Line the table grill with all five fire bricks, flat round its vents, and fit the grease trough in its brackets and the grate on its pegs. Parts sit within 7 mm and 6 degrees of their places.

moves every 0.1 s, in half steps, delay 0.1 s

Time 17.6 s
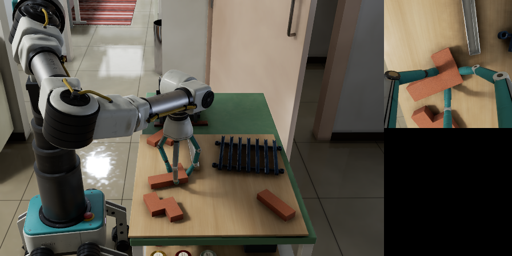C532 R493702507500600500580500440041t500474698i525515699m477513698e440612438

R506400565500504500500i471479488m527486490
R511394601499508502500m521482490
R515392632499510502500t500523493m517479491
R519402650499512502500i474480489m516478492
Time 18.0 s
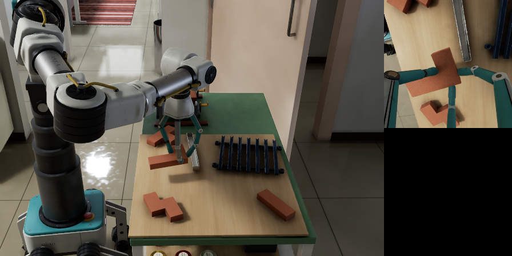C532 R494686518500600500578500438037t500472698i521514698m487517697e452611445

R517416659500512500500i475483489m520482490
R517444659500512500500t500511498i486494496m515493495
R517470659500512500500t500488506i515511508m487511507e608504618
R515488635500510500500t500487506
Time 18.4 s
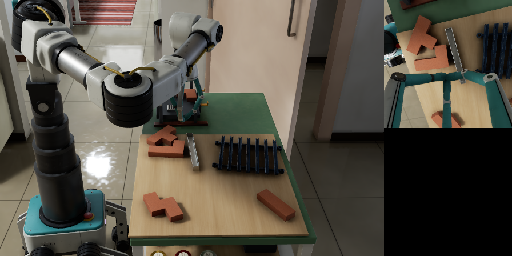C532 R498673545500600499574500433000t500492694i504500693m495501693e474612465

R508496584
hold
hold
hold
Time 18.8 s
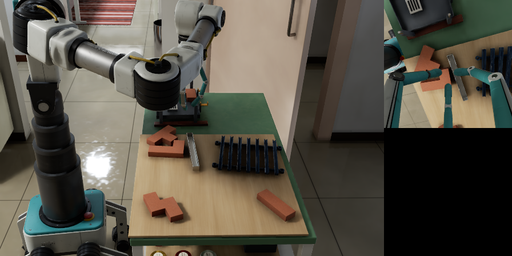C532 R500673559500600499571500430029t500479699i518510699m482511699e480612474

R493502492500504500500t500495500i504503500m495502500
R486510479500512500500t500490500i509506500m491505500
R470530447500528500500t500487500i511507500m488506500
R459552418501544498500
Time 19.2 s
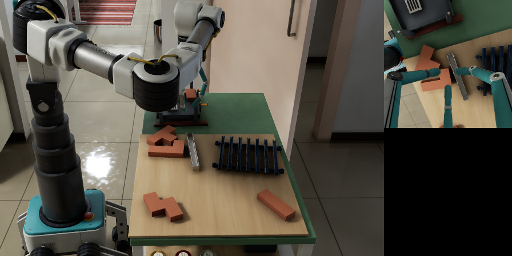C532 R499674556500600499569500427044t500472699i524514699m476514699e478613470

R454572409501548498500
R458582417501544498500
R470584447500528500500
R485576473
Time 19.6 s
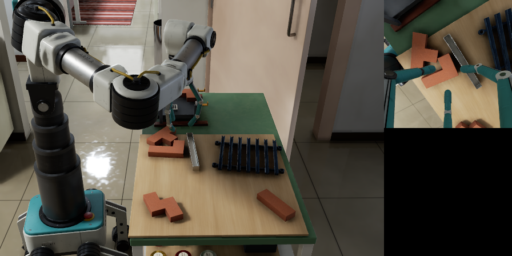C532 R492686542501600500547500412057t500465699i530518699m470517699e465617456

R494554495
R499532502500502500500
hold
hold
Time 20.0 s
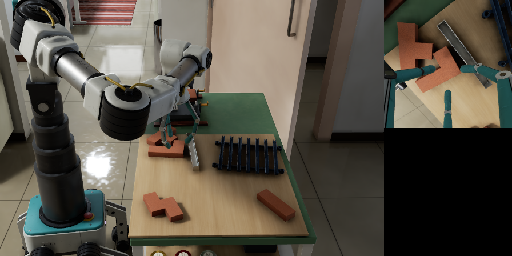C532 R491696540500600500544500410057t500465699i530518699m469517699e463620456

hold
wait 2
R498504503
R498512503
R499524504
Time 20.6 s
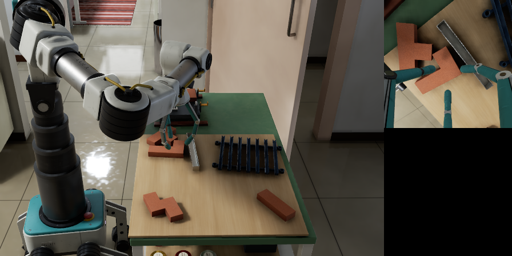C532 R491697540500600500544500410057t500465699i530518699m469517699e463620456

R500530503
R499534502
R499532502t500502500i498499500m502499500
R498526503t500508500i493496500m507497500
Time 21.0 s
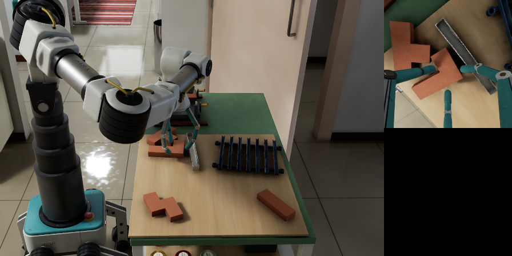C532 R491702540500600500544500410057t500465699i530517699m470517699e463622456

R498516503t500511500i490494500m510495500
R498508503t500499500i490494500m510495500
Rt500504499i492495498m506495499
Rt500516495i479487492m519488493
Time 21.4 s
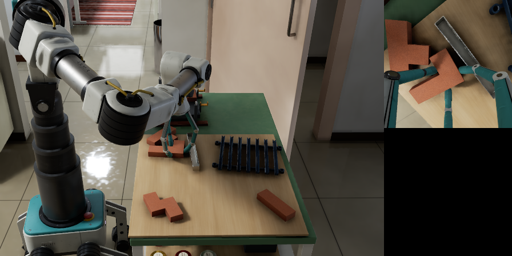C532 R491704540500600500544500410047t500468699i526515700m475514700e463623456

Rt500529491i467482486m531482487
Rt500529490i465480485m534482486
Rt500526492i465479486
R497500500i467478486m533485487
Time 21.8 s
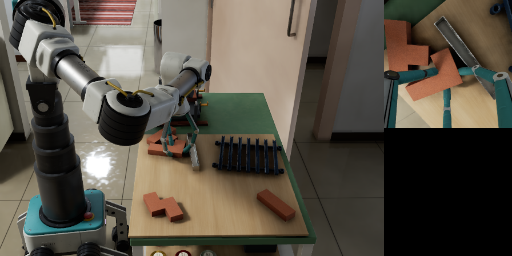C532 R491705540500600500544500410041t500474697i523515698m476511698e463623456

Ri467477486m534485487
Rm534486487
hold
R497494500
R497484500
R499472502t500524493i468476486m534487487
